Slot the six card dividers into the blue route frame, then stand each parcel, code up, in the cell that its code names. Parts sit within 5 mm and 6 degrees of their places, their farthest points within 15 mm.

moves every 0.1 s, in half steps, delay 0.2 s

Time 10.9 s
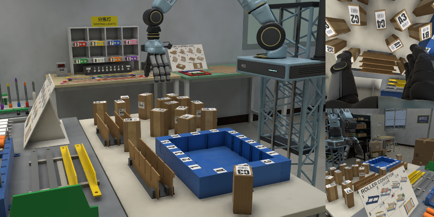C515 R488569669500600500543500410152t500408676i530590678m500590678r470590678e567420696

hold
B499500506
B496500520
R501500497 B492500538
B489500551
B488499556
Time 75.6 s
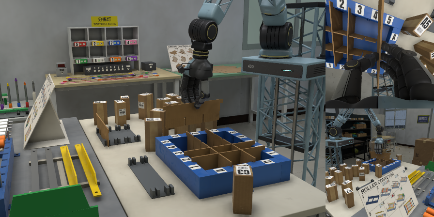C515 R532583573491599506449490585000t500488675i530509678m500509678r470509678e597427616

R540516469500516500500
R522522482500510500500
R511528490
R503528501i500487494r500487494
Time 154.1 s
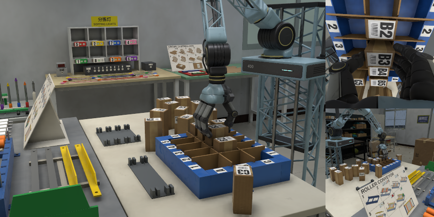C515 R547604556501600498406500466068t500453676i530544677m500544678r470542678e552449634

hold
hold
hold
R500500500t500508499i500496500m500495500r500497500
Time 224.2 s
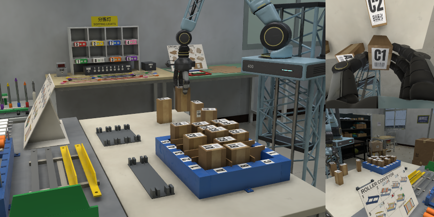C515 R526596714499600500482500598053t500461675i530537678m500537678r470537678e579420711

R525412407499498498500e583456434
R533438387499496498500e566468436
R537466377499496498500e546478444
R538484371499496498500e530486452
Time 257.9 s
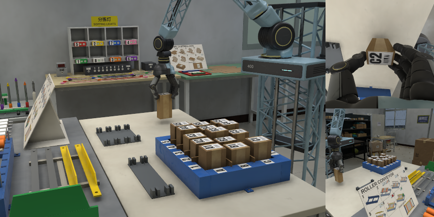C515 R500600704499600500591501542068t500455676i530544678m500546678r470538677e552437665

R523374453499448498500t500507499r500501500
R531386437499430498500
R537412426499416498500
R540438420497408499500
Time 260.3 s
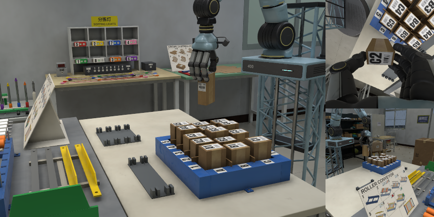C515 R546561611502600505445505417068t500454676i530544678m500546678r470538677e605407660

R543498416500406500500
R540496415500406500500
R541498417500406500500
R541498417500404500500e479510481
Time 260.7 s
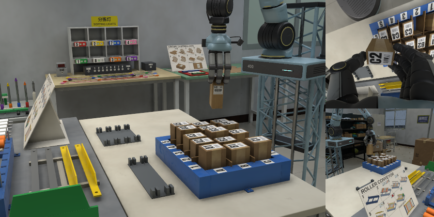C515 R554560594498600506509506401068t500454676i530544678m500546678r470538677e604408655

R541498417500404500500
R541498417500406500500
R543498416500406500500
R542500419500406500500
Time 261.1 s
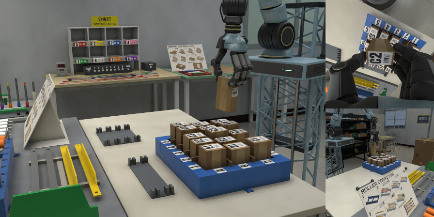C515 R562560579495600505564507424068t500454676i530544678m500546678r470538677e600410651

R538500423500410500500
R535502431500418500500
R531504437498430501500
R527506446497440499500
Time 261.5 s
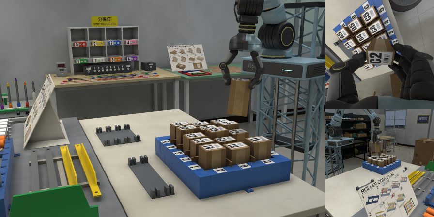C515 R571560560492600501599508488068t500454676i530544678m500546678r470538677e595414645

R521508461497454499500t500507499r500501500
R513512473500466500500
R509518482500480500500
R504526491498490501500t500508499
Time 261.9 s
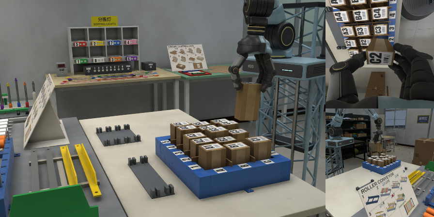C515 R576561551493600498597508524068t500454676i530544678m500546678r470538677e589418641

R500528500
R501522502i500494499
R502512499r500499500
R500504500
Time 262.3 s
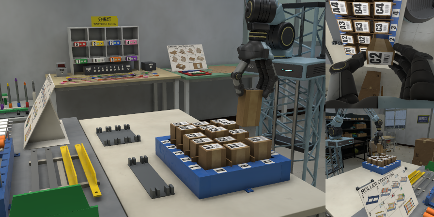C515 R577566548492600496594508534068t500454676i530544678m500546678r470539677e587420637

hold
hold
R499514503502500499500
R499534503
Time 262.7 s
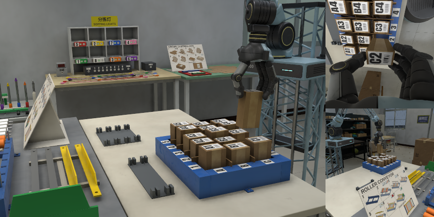C515 R577568548492600496594508534068t500454676i530544678m500546678r470538677e586421636

R497562504
R498582501
R501596502
R503596501
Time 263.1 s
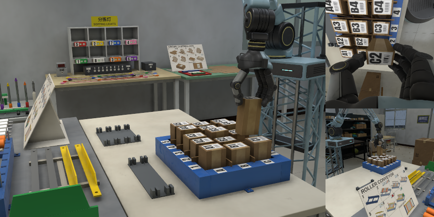C515 R577574549493600497594508534068t500454676i530544678m500546678r470538677e584424633

R503590501
R501580502
R500562500
R500544500
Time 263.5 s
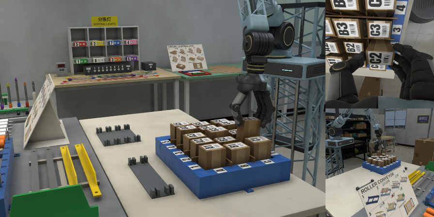C515 R577596549493600497594507534068t500454676i530544678m500546678r470538677e579433621

R500530500
R501522502
R501512502
hold
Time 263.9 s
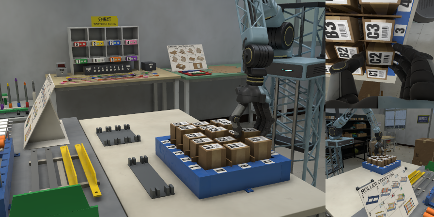C515 R577605549493600497594508534068t500454676i530544678m500546678r470538677e578439614

hold
R503496501
R502494499
R502494499499500498500
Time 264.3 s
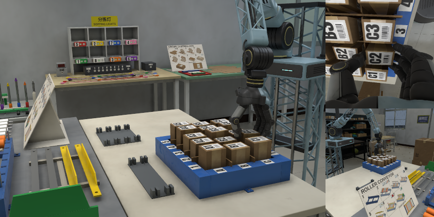C515 R577606549492600497594508534068t500454676i530543678m500546678r470538677e578440613

R502498499499502498500
R503502501
hold
R503502501
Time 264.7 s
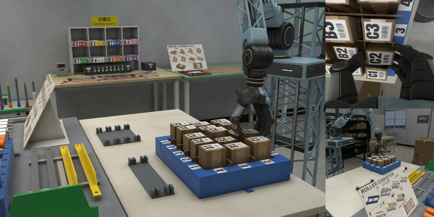C515 R577606548493600496594508533068t500454676i530543678m500546678r470538677e578439614

hold
hold
hold
R501496502499500498500
R501494502498500496500
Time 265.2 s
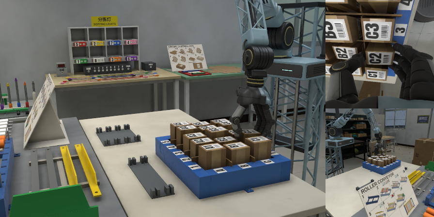C515 R577606548493600496594508533068t500454676i530543678m500545678r470538677e578440613

R501494502497500495500
R501498502496500493500
R501502502
R503506501498500496500
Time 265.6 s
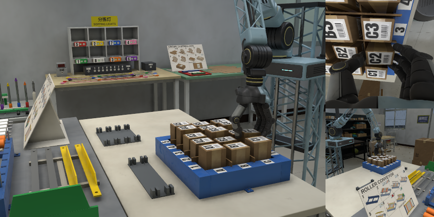C515 R577605548494600495594507533068t500454676i530543678m500545678r470538677e577439615

hold
hold
R501500502
hold
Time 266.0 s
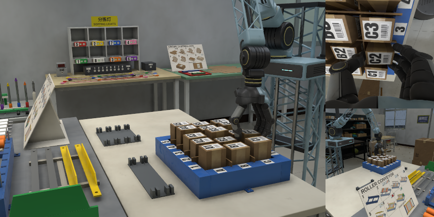C515 R577606548496600493594506533068t500453676i530543678m500545678r470538677e575440616

Rt500507499i500497500m500495500
Rt500502500i500499500m500498500
R503498501t500499500i500501500m500501500
Rr500501500
Ri500501500m500501500r500502500
Rt500499500i500501500m500502500
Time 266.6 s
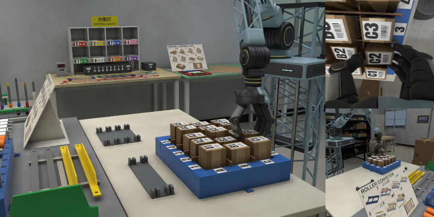C515 R577606548497600493594505533071t500451676i530543678m500546678r470538677e575440616

Rt500498500i500503500m500503500r500504500
R500498500i500503500r500503500
R498488501m500501500
R498472501t500499500i500502500
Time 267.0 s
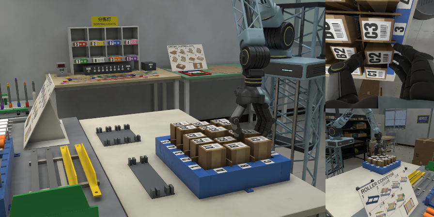C515 R577606549497600494594505533074t500450676i530545678m500547678r470540677e575440616

R500450500t500496500i500505500m500503500r500508501
R502430499t500492500i500509500m500507500r500513501
R507408496t500490500i500511500m500510500r500515501
R515394495502500499500t500488500i500512500m500512500r500514500
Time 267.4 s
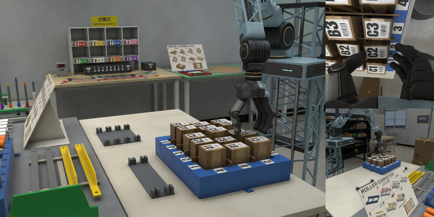C515 R577599548497600493594505533078t500448676i530549678m500549678r470545678e575437620

R530392489505500497500t500488500i500511500m500512500r500513500
R546402484507500496500t500492500i500508500m500508500
R553424480507500496500
R553444480507500496500
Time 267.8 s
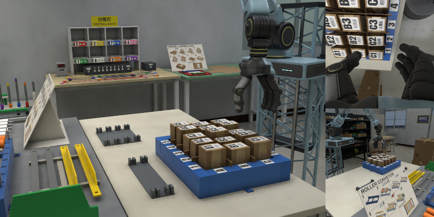C515 R580580547497600494594505533101t500436676i530561678m500561678r470561678e580427631

R545464482
R537482484505500497500
R523508493
R509528496
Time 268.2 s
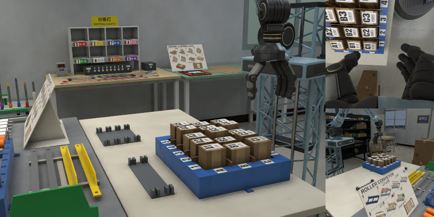C515 R591567544499600499594502534109t500433676i530565678m500565678r470565678e586423633

R502530499
R500522500
hold
R500504500
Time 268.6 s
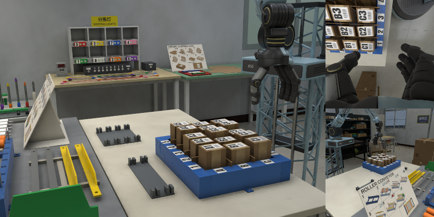C515 R594571543500600500594500534109t500432676i530565678m500565678r470565678e585425629

hold
hold
R493494504499500498500t500507500i500497500m500497500r500497500
R483494506500500496500t500510500i500493500m500494500r500494500
R460504513503500492500t500513500i500490500m500491500r500490500
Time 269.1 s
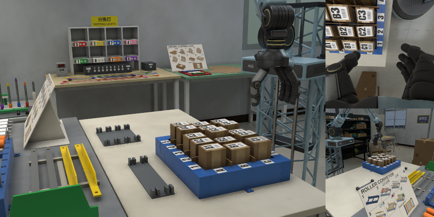C515 R594572543500600500594500533109t500432676i530565678m500565678r470565678e585426628

R442524518505500488500t500509500i500489500m500489500r500489500
R424540522505500484500i500488500m500489500r500488500
R421550526505498484500t500503500i500488500m500488500r500488500
R431550523504498485500t500504500i500488500m500488500r500488500
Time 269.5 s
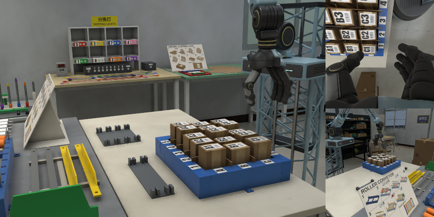C515 R587573545505600502594495534090t500444676i530556678m500557678r470557678e578428631

R450550516504500489500t500506500i500495500m500495500r500495500
R470546508504500494500t500509500i500495500m500495500r500495500
R488544504t500505500i500499500m500499500r500499500
R496534502t500502500i500497500m500497500r500497500
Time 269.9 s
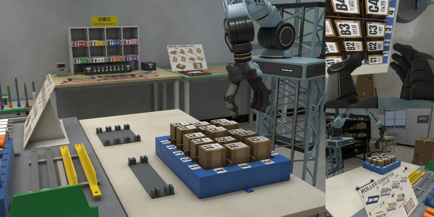C515 R573583549515599505593484534073t500448676i530543678m500544678r470544678e563439633

R500522500t500501500i500499500
Rt500504500i500499500
Rt500503500i500499500
R501500502t500507499i500496499m500497499r500497499
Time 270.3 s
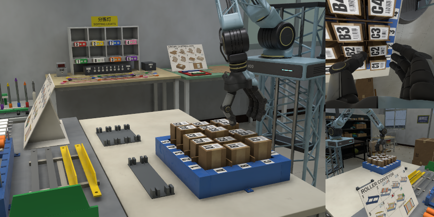C515 R572591550516598506592482534066t500452676i530541678m500542678r470542678e559444630

Rt500502500i500499500m500499500r500499500
R500502500t500503500i500499500m500498500r500499500
R497512499t500500501i500501500m500501500r500501500
R498524501500502500500t500501500i500501500
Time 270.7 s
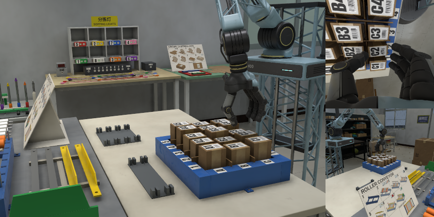C515 R572591550516598506592483534059t500457676i530539678m500540678r470540678e559444630

R498530501t500499500m500501500
R500530500t500500499
R500528500
R500524500
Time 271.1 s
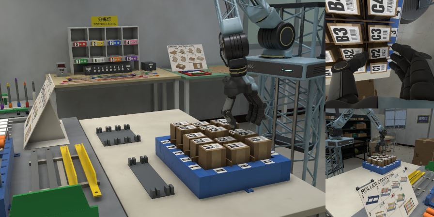C515 R571595550516598506593482533060t500457676i530540678m500541678r470540678e558446628

R503514501
R505506502498500501500
R506500504
R506500504t500500501
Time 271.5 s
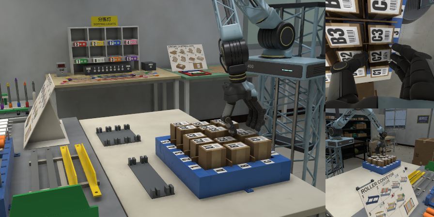C515 R572600550516598506593482533060t500457675i530540678m500541678r470540678e557449626

hold
R504500503
hold
hold
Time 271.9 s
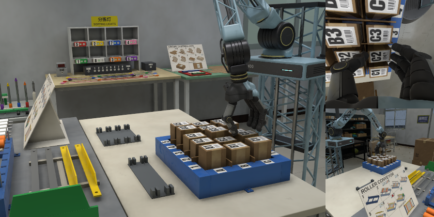C515 R573600550516599505593483533060t500457676i530540678m500541678r470540678e558448626

Rt500501500
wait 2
R500498500
R499492498
R499478498
R498462501
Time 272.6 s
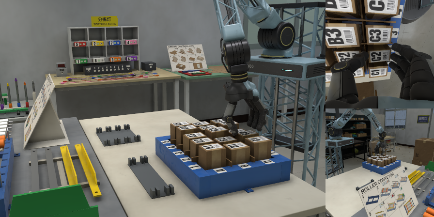C515 R573600550516599505593483533060t500457676i530540678m500541678r470540678e558448626

R498448501
R500442500
R500454500
R500472500
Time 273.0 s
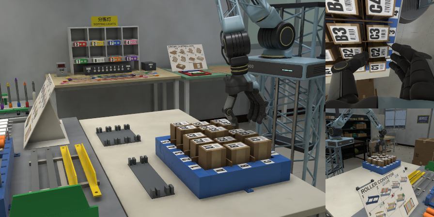C515 R573591550516599505593483533060t500457676i530540678m500541678r470540678e560444629

R500488500
hold
hold
hold
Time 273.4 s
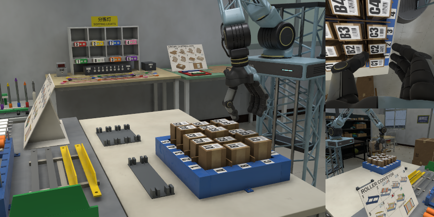C515 R573586550516599505593483533060t500457676i530540678m500541678r470540678e561440632

R500486500t500497500i500504500m500503500r500503500
R504470503t500493500i500507500m500507500r500507500
R515446508496500506500t500490500i500510500m500510500r500510500
R530430514496500513500t500488500i500511500m500511500r500512500
R543426519495500516500t500488500i500512500m500512500r500512500
R544436521495500516500t500487500i500512500m500512500r500512500
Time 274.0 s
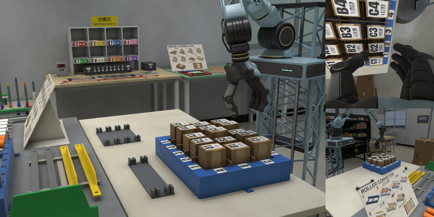C515 R573581551515599505593485533071t500452676i530546678m500546678r470546678e564436635

R536456518496500513500t500487500i500512500m500512500r500512500
R529474513496500511500i500509500m500509500
R518504509499500507500
R508526503
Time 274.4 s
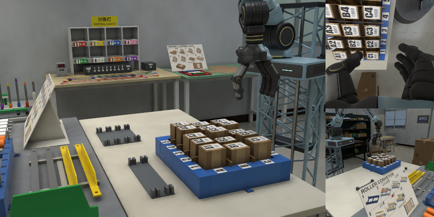C515 R582568555503600500594497534099t500438676i530560678m500560678r470560678e580422641

R501532502
R500524500
hold
hold
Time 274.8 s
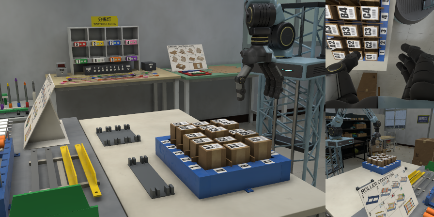C515 R584570556500600500594500534109t500433676i530565678m500565678r470565678e583422639

R498500501
hold
hold
hold
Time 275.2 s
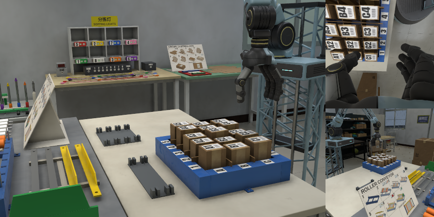C515 R584572556500600500594500534109t500433676i530565678m500565678r470565678e582422638

hold
R500500500
hold
hold
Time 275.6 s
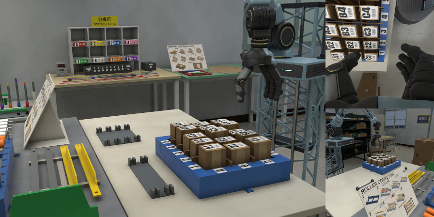C515 R584572556500600500594500534109t500433676i530565678m500565678r470565678e582422638

hold
hold
hold
hold
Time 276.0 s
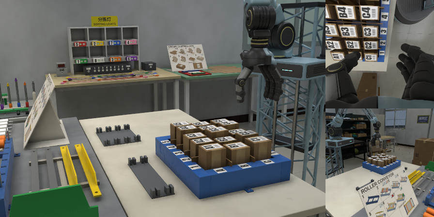C515 R584572556500600500594500534109t500433676i530565678m500565678r470565678e582422638

done
